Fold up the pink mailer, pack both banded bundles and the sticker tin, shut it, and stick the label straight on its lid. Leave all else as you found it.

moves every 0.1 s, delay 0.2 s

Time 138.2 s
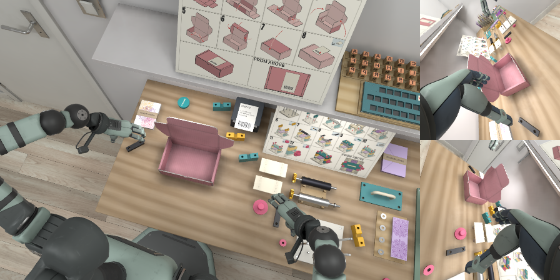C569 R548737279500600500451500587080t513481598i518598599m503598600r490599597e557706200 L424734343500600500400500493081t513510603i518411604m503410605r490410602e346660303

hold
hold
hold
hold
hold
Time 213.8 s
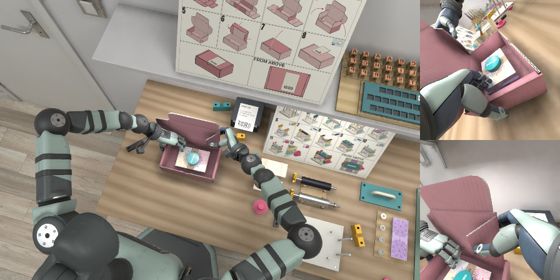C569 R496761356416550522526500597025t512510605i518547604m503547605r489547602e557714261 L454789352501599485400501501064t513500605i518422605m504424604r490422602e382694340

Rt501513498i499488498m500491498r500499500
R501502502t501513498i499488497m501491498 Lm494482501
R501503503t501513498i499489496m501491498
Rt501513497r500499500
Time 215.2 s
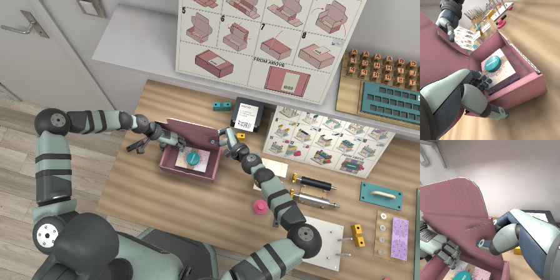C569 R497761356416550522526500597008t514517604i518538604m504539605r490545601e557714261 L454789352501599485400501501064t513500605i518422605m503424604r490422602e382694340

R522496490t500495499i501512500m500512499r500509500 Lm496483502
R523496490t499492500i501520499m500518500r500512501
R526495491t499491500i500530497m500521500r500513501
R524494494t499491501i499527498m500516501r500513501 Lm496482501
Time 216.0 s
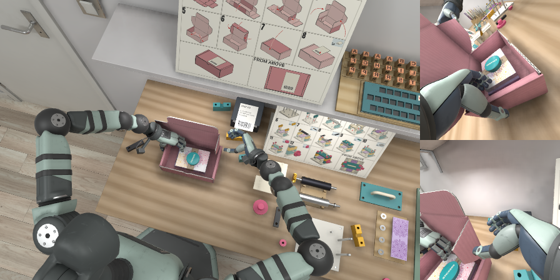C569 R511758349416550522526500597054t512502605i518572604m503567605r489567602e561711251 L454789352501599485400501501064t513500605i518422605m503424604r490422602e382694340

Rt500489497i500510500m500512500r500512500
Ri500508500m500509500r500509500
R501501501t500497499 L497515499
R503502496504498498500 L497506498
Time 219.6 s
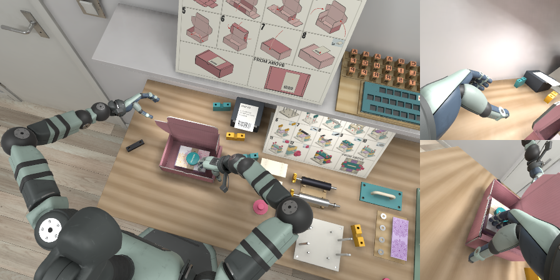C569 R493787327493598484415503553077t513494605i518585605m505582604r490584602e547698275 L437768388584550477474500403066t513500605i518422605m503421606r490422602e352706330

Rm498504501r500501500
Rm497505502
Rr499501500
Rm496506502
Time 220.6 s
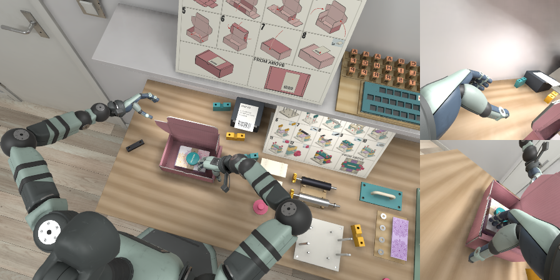C569 R493788327492598484415502553077t513494605i518585605m504582604r489585602e547699275 L436768389584550478474500403066t513500605i518422605m503421606r490422602e353706330

Rm495510502
Rr500501500 L504500499
R502514496m495511502r501500500 L514498497
Rm495512502r501499500 L523496496e507500504
L526496495
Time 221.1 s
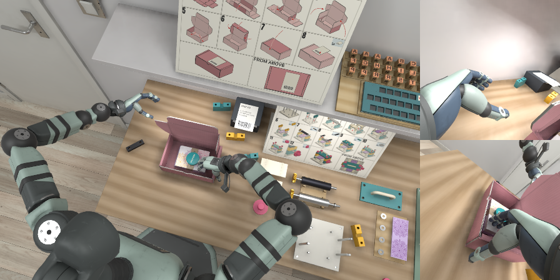C569 R493787327491598484415502553076t513494605i518585605m504582605r489586602e547699275 L439768388584550478474500403066t513500605i518422605m503421606r490422602e354706331

Rm495513501 L521497491
Rm495513500 L509498483
Rm495514500 L497499476
L492499473
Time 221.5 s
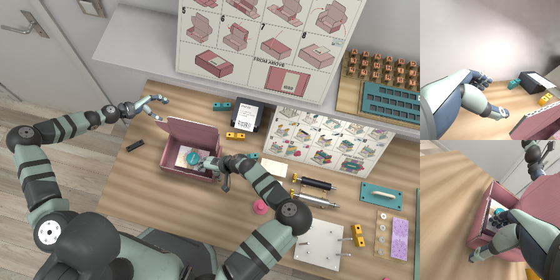C569 R493787327491598484415501553077t513494605i518585605m504582606r490585602e547699275 L447766383584550478474500403066t513500605i518422605m503421606r490422602e355705332

Rm494514500 L494499473
L499500473
Rm494515499 L506499474
L515498478t501505499
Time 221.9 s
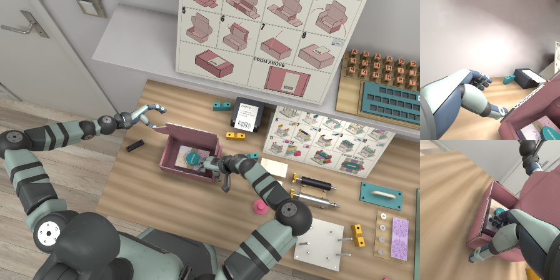C569 R493787327491598484415501553077t513494605i518585605m504583605r490585602e547699275 L445766372584550478475500403062t511496605i518422605m503421606r490422602e348705327

Rm494516499 L522496484t503507499
L527495491t504507499
Rm494516499 L530495497t505507499
Rm494516499 L531495501
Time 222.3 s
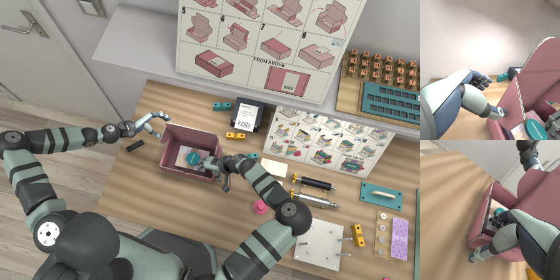C569 R493787327491598484415501553077t513494605i518585605m504583605r490585602e547699275 L452764365584550478474500403065t510499604i518422605m503421606r490422602e351704329

Rm494516499 L526496503t504502500
Rm494516499 L514498503
Rm494516499 Lt503499501
L500500501t502498501
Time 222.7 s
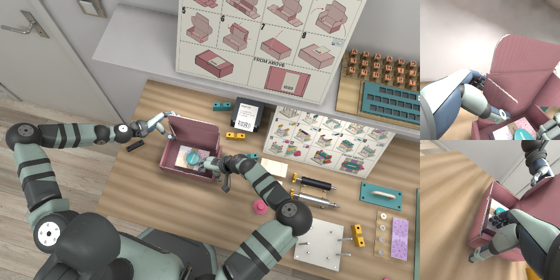C569 R493787327491598484415501553078t513494605i518585605m504584605r490585602e547699275 L462762365583550477474500403069t513503604i518422605m503421606r490422602e358702334

L500500501t502497501
Lt500498500i500503500m500502499r500503500
Lt499498500i500506500m500506499r500507500
Li500509500m500509500r500510500
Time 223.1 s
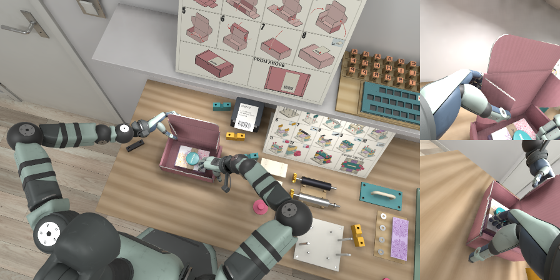C569 R493787327491598484415501553078t513494605i518585605m504584605r490585602e547699275 L462762365584550478474500403068t514503604i518422605m503422606r490422602e358702334

Rm493516499 Li500511500m500510500r500511500
Li500511500m500511500r500511500
Li500512500m500511500r500511500
Li500511500m500512500r500512500
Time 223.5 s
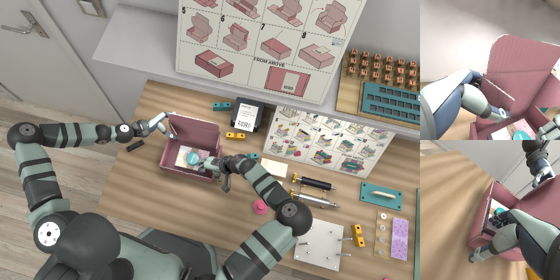C569 R493787327491598484415501553078t513494605i518585605m503584605r490585602e547699275 L462762365584550478474500403057t513502604i518434605m503433605r490434602e358702334

Li500512500m500512500r500511500
Lt500494501i500501500m500499500r500503500
Lt500490501i499500499m500497499
Rm494517498 Lt500487501i499500499m500498499
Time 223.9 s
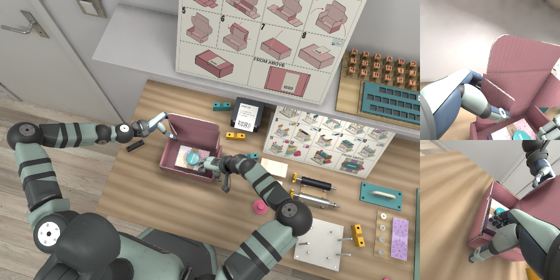C569 R493787327491598484415501553078t513494605i518585605m503584605r490585602e547699275 L462762365584550478474500403044t513502604i518446606m503445605r490447602e358702334

Lt500488500i500503499m500502499r500503500
hold
Lt500494500i500503500m500503500r500504500
Rm494516499 Lt500493499i500504499m500504500r500505500
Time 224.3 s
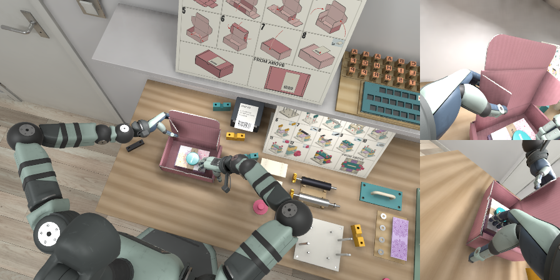C569 R493787326491598484415501553078t513494605i518585605m503585605r490585602e547699275 L462762365584550478474500403034t513492605i518447604m503443604r490447602e358702334

Lt500493499i500505499m500504500
Lt500492499i500505499m500504500r500504500
Lt500492499i500506499m500504500r500504500
Rm494515499 Lt500491499i500507499m500504500r500504500
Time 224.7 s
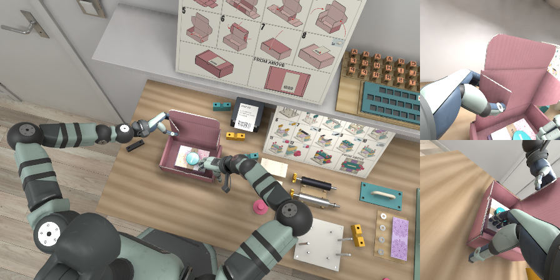C569 R493787326491598484415501553078t513494605i518585605m503585605r490585602e547699275 L462762365584550478474500403026t513487604i518449604m503447604r490451602e359702334

Lt501490499i500507499m500504500r500504500
Lt501490499i499508499m500505500r500503499
Lt501489498i499508498m500505499r500503499
Lt501489498i499509498m500506499r500504498
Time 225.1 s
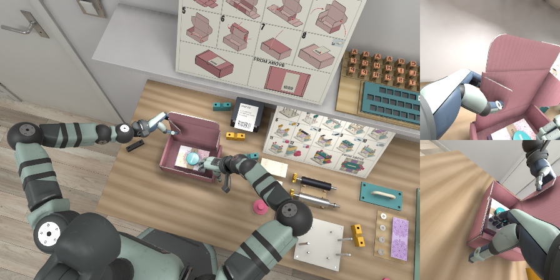C569 R493787326491598484415501553078t513494605i518585605m503585605r490585602e547699275 L462762365584550478474500403016t513481604i518454604m503452605r490455602e359702334

L499502502t501488498i499510497m500505499r500502499
Lt501489498i499510497m500505499
Lt500493499i500507498
Rm495514500 Lt500494499m500503500
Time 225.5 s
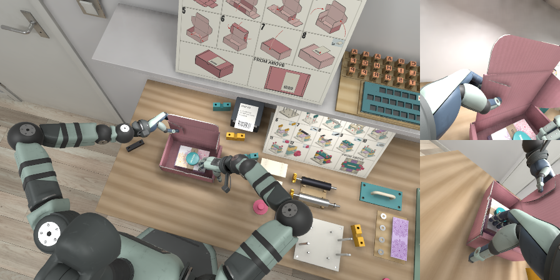C569 R493787326491598484415501553078t513494605i518585605m503585605r490585602e547699275 L462762365584550478474500403004t514475603i516459604m503458604r490458601e359702334

Lt499495499r500499501
Lt499496499i500504499m500501500
L498501501t500498500i499501500r500499500
Lt500499500i500499500m500499500r500501499
L498501501t500500499r500500499
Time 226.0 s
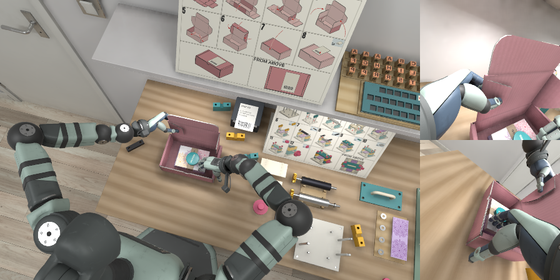C569 R493787327491598484415501553078t513494605i518585605m503584605r490585602e547699275 L462762365584550478474500403004t514477604i518460605m503459604r490457602e358702334

L497500501t500500499i500497500m500498499r500499500
R500515496498501495500 L491499501t500500499i500498500r500498500
R500515496502501494500 L483497500t500501500i500494501m500497500r500497500
R500516495505501493500 L477496500t500504500i500489499m500492501r500492500
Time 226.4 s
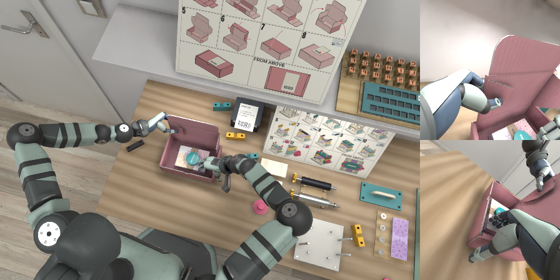C569 R493787327491598484415501553078t513494605i518585605m504584605r490585602e547699275 L461762365584550478474500403008t514479604i518459605m503458604r490457601e357702333

R500516495505501493500 L475496501t499508500i500481498m500486501r500489501
R500516496505501493500 L474495504t499512500i500476496m500483501r500486501
R501516497504501494500 L473494506t499512500i500481499m500483500r500484501e477502482
R501514497501501495500 L482490500505500503500t500511500i500487501m500485500
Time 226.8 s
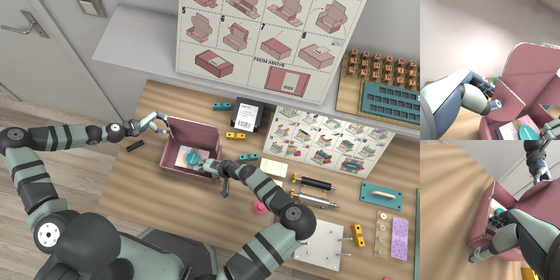C569 R493788326495600497416497554079t513494605i518585605m502587605r490585602e550699271 L452760365584550478474500403025t513484604i517447604m503448605r490448601e348702327

Rm498503501 L495485493512499506500t500510500i500491502m501487500r500487500
Rm499497501 L503479503511500511500t500510500i500491501m501488500r500486500
Ri500497501m500492502 L503475521504500515500t500508500i500492500m500491500r500488500
Rm501490502 L502472537499499517500t500504500i500495500r500492500
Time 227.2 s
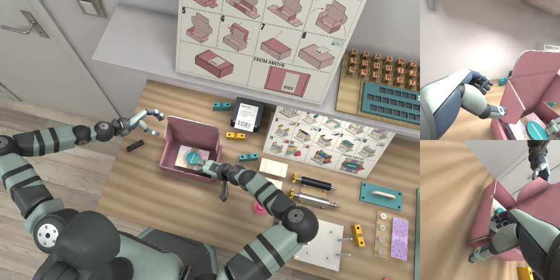C569 R493789327496600503416495554080t513494605i518587605m499600604r490585602e551700271 L446755365581557484475509404056t513498604i518428605m503429605r490432602e343700323

Ri500496501m501487502 L502472542497499518500t500501500
Ri500496501m502485502 L511473536496499518500t500498500m500499500
R503511495497500495500i500496501m502484502 L523475525496499518500
Rm503484502 L535480511497500516500t500497500
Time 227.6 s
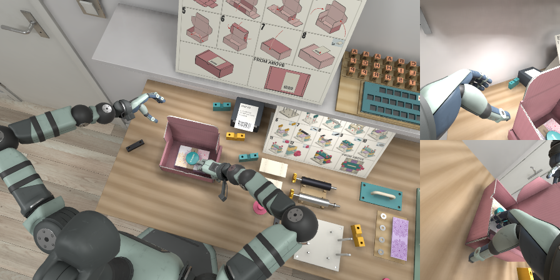C569 R492789327496600502416495554080t513494605i518586605m499597604r490585602e551700271 L447744380564575484474502404069t512503604i518422605m503422605r490422602e355684328

Ri499496501m503483502 L542485501497500513500
Rm503483502 L547492492498500508500
Rm503483503 L550497485
Rm504483503 L551501481e540499506
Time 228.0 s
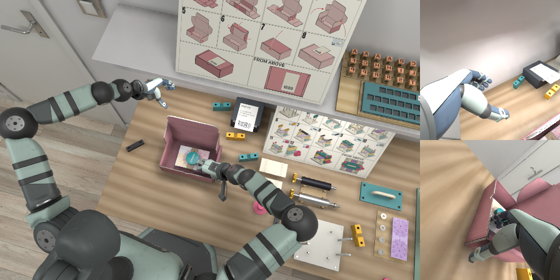C569 R492789327497600503416495554080t513494605i518585605m500591603r490585602e550700271 L461737384547586480475491404066t513500604i518422605m503422605r490421602e378672332

Ri499496501m504484503 L549501479
Ri499497501 L531501475
Rm503487503 L508500470
L493500468
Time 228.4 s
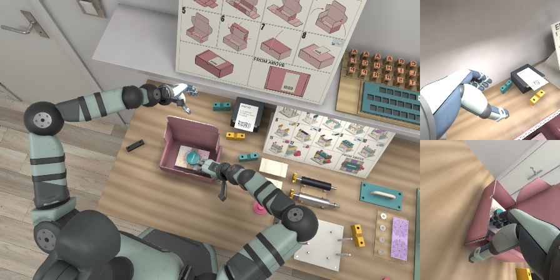C569 R492789327497600504416495554077t513494605i518583606m503584604r490585602e550699271 L482737375546586480474491404066t513500604i518422605m503422605r490421602e393671333

L490500467
Ri500499500m501490503 L491503467
L493507467
Ri500501500m501493503 L493510469498500501500t500501500
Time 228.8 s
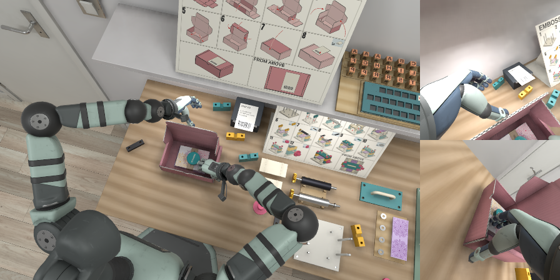C569 R492789327497600504416495554075t513494605i517582606m504581604r490585602e550699271 L479737362547586480475492404065t513499604i518422605m503422605r490421602e388667330

L493513470497500501500
Ri500501500m501495504 L494518472495500501500
L494523475493501502500t500503500
Rm501496504 L496529481492501502500t500506500
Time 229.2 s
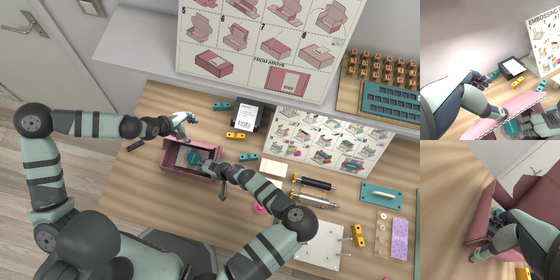C569 R492789327497600504416495554075t513494605i517583606m504581605r490585602e551699270 L476741349546586478475489404061t512496604i518422605m503422605r490421602e386666330

Ri500501499m501496503 L498533487493500502500t500509500e506518511
Rm501496503 L499534494498500501500t499510499
Rm501496503 L500532502504500500500t498508499
L500522504506500499500t497504499
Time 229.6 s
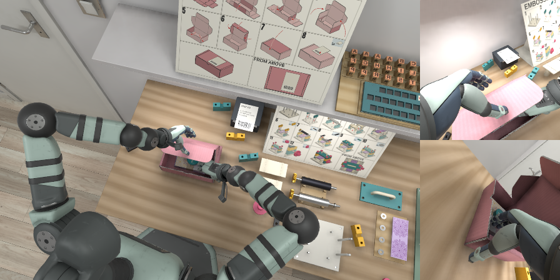C569 R492789327496600505416494554076t513494605i517584606m504583605r490585602e551700270 L474752342544585470475479405064t515499605i518422605m503422605r490421602e388672333

Rm501497503 Lt496501500
Lt496498500
Lt496496501
Rm501498502 Lt497494501i500503500m500501500
